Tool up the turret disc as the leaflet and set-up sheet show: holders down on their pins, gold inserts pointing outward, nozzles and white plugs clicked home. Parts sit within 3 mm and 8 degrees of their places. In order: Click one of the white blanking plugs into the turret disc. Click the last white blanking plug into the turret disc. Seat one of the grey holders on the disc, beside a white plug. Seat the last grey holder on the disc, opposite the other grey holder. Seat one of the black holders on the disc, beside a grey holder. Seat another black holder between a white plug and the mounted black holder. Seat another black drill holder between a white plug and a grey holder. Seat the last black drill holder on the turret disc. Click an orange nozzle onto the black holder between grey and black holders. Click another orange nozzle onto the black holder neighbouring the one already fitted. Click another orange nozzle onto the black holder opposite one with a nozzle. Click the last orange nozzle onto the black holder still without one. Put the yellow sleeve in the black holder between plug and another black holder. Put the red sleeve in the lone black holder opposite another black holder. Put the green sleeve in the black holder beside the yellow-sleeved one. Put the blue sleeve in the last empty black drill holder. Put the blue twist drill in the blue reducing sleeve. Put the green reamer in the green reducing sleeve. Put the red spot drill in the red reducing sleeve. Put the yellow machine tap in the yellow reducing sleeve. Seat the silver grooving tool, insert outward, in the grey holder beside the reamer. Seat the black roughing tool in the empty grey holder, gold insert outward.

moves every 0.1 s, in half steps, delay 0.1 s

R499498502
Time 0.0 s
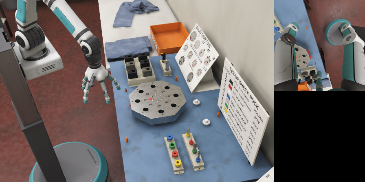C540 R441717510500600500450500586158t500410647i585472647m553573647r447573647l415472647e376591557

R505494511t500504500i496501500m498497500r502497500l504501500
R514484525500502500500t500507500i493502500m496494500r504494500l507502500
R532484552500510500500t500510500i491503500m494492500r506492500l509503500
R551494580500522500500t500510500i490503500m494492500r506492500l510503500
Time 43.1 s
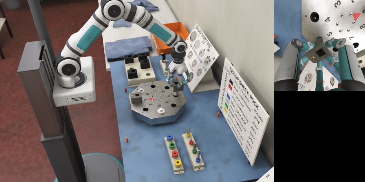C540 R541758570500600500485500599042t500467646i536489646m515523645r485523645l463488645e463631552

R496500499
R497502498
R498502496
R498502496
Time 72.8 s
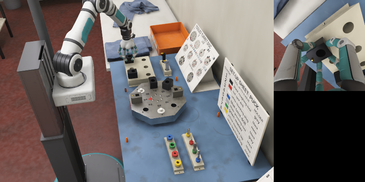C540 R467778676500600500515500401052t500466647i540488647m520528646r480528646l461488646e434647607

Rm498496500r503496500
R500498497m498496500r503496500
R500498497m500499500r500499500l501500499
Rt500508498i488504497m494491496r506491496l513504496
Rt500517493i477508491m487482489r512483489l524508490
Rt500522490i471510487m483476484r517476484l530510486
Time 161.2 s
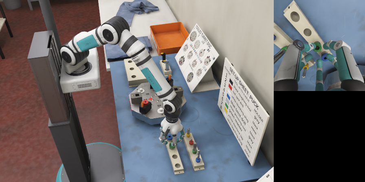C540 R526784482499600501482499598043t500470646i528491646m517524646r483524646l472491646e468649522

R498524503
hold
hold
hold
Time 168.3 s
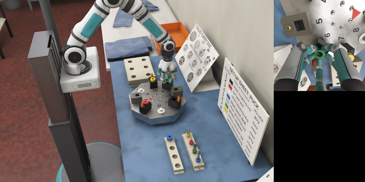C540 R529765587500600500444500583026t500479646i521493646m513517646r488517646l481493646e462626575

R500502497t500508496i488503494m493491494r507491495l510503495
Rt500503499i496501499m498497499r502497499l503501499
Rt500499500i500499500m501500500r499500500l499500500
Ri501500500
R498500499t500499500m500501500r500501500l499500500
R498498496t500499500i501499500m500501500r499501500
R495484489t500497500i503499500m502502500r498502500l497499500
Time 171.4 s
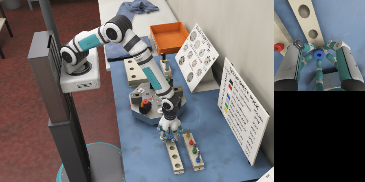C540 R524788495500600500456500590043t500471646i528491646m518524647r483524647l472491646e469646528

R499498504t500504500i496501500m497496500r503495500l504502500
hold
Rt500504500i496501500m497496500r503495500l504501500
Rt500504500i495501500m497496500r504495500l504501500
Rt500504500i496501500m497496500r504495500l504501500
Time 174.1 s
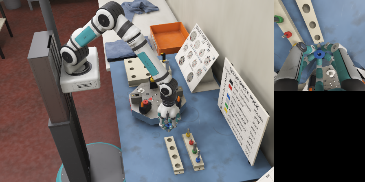C540 R521767504500600500458500591026t500478646i521493646m512516646r488516647l480493646e460630537

R477458592500508500500
R494462603502508501500
R511460613502508501500
R534462609502508501500
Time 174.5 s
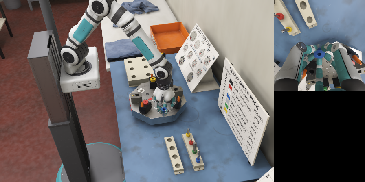C540 R520759526500600500464501593026t500478646i521493646m512516646r488516647l480493646e454621549

R553466595502508501500
R561476577502506501500
R559486558502504501500
R540500540m490488492r511485490l513504493
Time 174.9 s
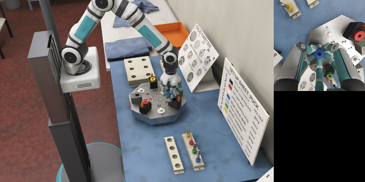C540 R532754544499600500468500595026t500478646i521493646m512516646r488516647l480493646e457623557

R520512524501502498500
R505510511
hold
hold
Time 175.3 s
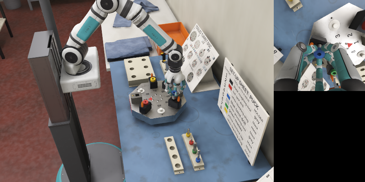C540 R534756547500600500469500595026t500478646i521493646m512516646r488516647l480493646e460624558

hold
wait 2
R500498497
hold
hold
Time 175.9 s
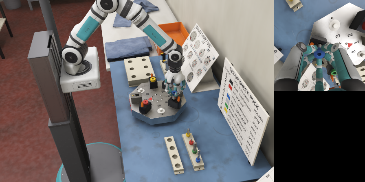C540 R535756547500600500469500595026t500478646i521493646m512516646r488516647l480493646e460624558

hold
R497500500
R496504502498500499500
R496506502
R497506500
R498508499
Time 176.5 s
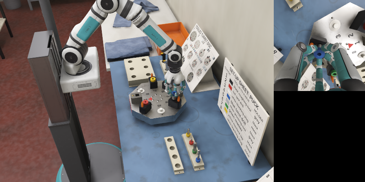C540 R535757547500600499469501595026t500478646i521493646m512516646r488516647l480493646e461625558

R498508499
R498508499
R497508498t500512494i485504492m491488492r512484489
R498508499
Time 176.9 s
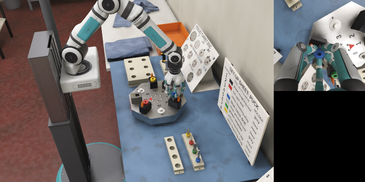C540 R535759547500600499469501595026t500478646i521493646m512516646r488516647l480493646e462626558

R498508499
R498508499
R498508499
R498508499
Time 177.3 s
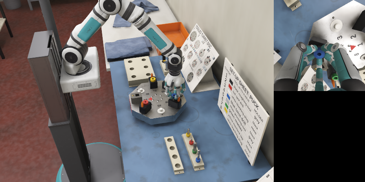C540 R535762547500600499469501595026t500478646i521493646m512516646r488516647l480493646e463627557

R498506499
R498508499
R498508499
R498508499
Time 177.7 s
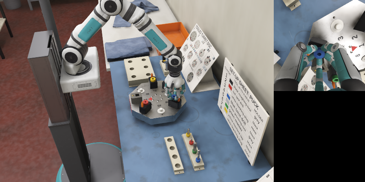C540 R535764547500600499469501595026t500478646i521493646m512516646r488516647l480493646e464628557

R498508499m491488493l512504494
R498506499
hold
hold
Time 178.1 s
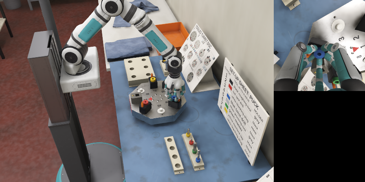C540 R535765547501600500469501595025t500478646i521492646m512516646r488516647l480493646e465629557

R497502498t500506497i492503496m495494496r506492495l506502497
Rt500501500i499500500m499500500r500499500l501500500
R497500498t500499500i501500500m500501500r500501500l499500500
Rm500501500r500501500
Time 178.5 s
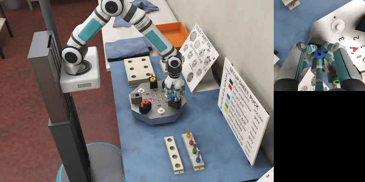C540 R535765547501600500469501595028t500476647i522492647m513517647r488517647l479493647e465628557

R497498500t500499500i501500500m501500500r500501500l499500500
R497494500i501499500m501501500r499501500
R498478499t500495500i504498500m503504500r497504500l495498500
R497458498t500495499i504499499m503505499r495506499
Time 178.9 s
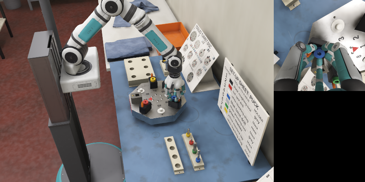C540 R535763547500600499469501595032t500474647i524491647m514519647r487518647l477493647e464628557

R499440492t500496500r496505500
R501436481t500499500i502500500m501503500r498503500
R507454456t500501500
R513480429t500501500
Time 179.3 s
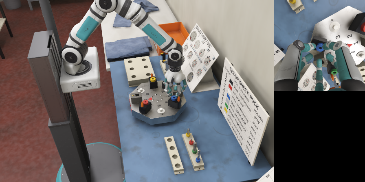C540 R535752543501600499469501595041t500471647i527491646m516523646r483523647l473491647e458623556

R522502403
R524512385500502500500
R525514376500504500500
R524514375500504500500
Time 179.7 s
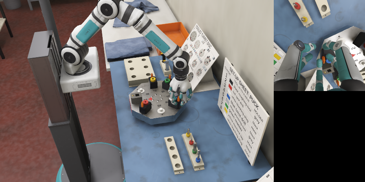C540 R541753519500600500470500596041t500472647i527491647m516523646r483523647l473491647e463630546

R523514377
R524514378498502499500
R524514378498504499500
R524514378
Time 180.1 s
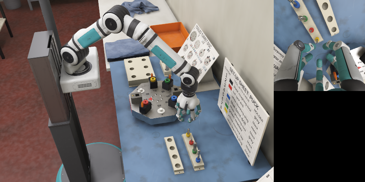C540 R547757492500600500473500596041t500472647i527491647m516523646r483523647l473491647e469642532

R524514378498504499500
R524514382
R519516399500502500500
R516524418
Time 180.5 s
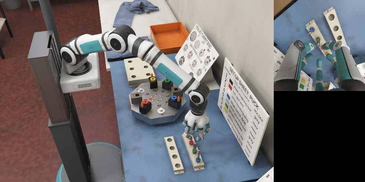C540 R553761467499600501474499597041t500472647i527491647m516523646r483523647l473491647e474661520

R512552445498502499500
R507580466
R503596485
R498596496
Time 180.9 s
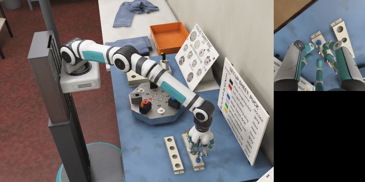C540 R555776458499600501475499597041t500472647i527491647m516523646r483523647l473491647e477681514

R496576502
R499550502
R499522502
hold
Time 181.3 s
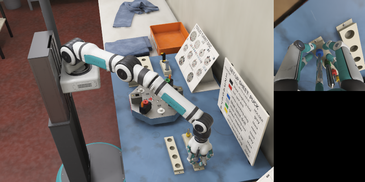C540 R555789458499600501475499597041t500472647i527491647m516523646r483523647l473491647e477690514

hold
hold
hold
R498496503
hold
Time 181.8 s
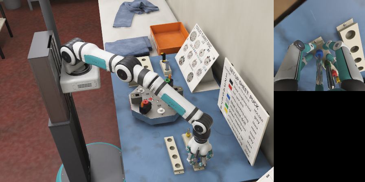C540 R555789458500600500475500597041t500472647i527491647m516523646r483523647l473491647e477689514

R498496503
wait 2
R498496503t500503500i497501500m498497500r502497500l503501500
Rt500505500i495502500m498496500r503496500l505502500
R498496503t500505500m497496500r503496500
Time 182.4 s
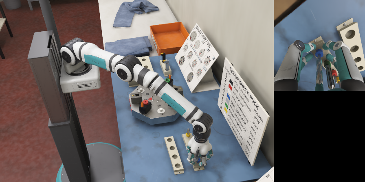C540 R555788459500600500475500597038t500473647i526491647m516522647r484522647l474491647e477689514

Rt500505500i495502500m497496500r503496500l505502500
Rt500505500i495502500m497496500r503496500l505502500
Rt500505500i495502500m497496500r503496500l505502500
Rt500505500i495502500m497496500r503495500l505502500
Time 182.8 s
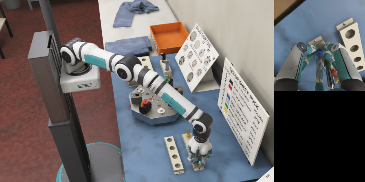C540 R555788459500600500475500597026t500479647i520493647m513518647r487517647l480494647e477689514

Rt500505500i495502500m497496500r503495500l506502500
Rt500505500i495502500m497495500r503495500l506502500
Rt500502499i496501498m498497498r502497498l503501498
Rt500506496i490503494m494492494r506492494l509503494
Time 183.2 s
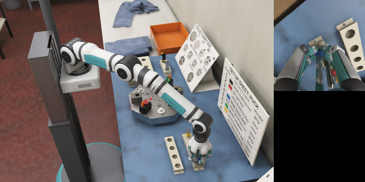C540 R555788459500600500475500597020t500483648i517495648m511515648r489515648l483495648e477688514

Rt500511493i484505490m491487490r510487490l515505490
Rt500512493i483506489m490486490r511485489l517505489
Rl516505490
R498494503r510486490
